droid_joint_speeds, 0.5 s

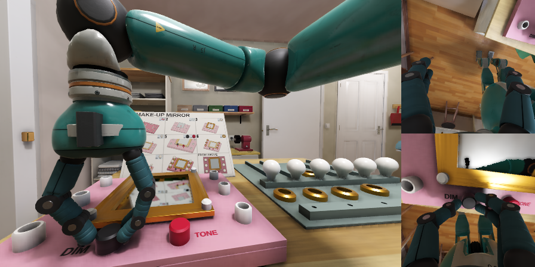R joints 110 36 -73 112 -88 91 11, 373 21 58, -1 -1 -100, -2 -100 1, 23, tips 0 -20 146, 12 20 147, -12 20 146. L joints 28 120 22 127 -52 91 -40, 320 301 218, 0 0 -100, 0 -100 0, 126, tips 0 75 145, 12 -74 147, -12 -74 147. Torso joints 414. Base. Head -20 2. Camera 185 -31 174, 94 -34 -3, -34 -94 0

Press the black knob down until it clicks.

[0.03, 0.01, 0.04, 0.01, 0.04, 0.02, 0.01, 0.90, 0.000, 0.015, -0.001, 0.000, -0.011, 0.000, 0.000, -0.014, 0.000, 0.00, 0.00, 0.00, 0.00, 0.00, 0.00, 0.00, 0.00, 0.000, 0.000, 0.000, 0.000, 0.000, 0.000, 0.000, 0.000, 0.000, 0.000, 0.000, 0.000, 0.000, 0.00, 0.00]
